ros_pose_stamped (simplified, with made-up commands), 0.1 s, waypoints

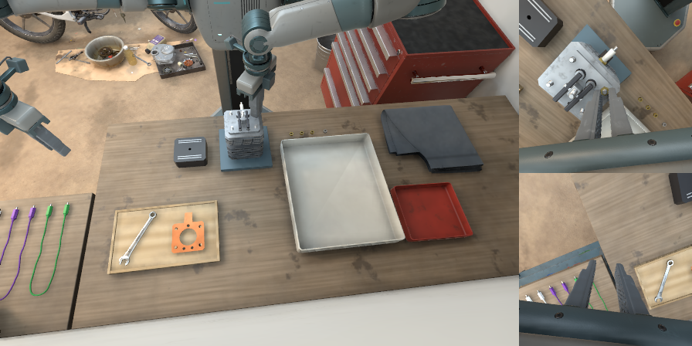R 558 -511 227, 0 0 -100, 52 85 0, 33. L 457 22 183, 0 0 -100, -81 59 0, 12. Base. Camera 973 -44 813, -43 7 -90, 12 99 2
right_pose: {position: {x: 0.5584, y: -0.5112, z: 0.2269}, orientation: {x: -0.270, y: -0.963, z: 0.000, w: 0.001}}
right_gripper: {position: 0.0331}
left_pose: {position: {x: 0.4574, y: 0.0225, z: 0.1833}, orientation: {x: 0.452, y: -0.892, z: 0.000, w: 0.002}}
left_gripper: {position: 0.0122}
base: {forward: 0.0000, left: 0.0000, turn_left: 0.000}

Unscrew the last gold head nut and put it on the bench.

right_pose: {position: {x: 0.5581, y: -0.5112, z: 0.2271}, orientation: {x: -0.270, y: -0.963, z: 0.001, w: 0.000}}
left_pose: {position: {x: 0.4518, y: 0.0242, z: 0.1827}, orientation: {x: 0.748, y: -0.663, z: 0.000, w: 0.001}}
left_gripper: {position: 0.0000}
base: {forward: 0.0000, left: -0.0002, turn_left: -0.001}
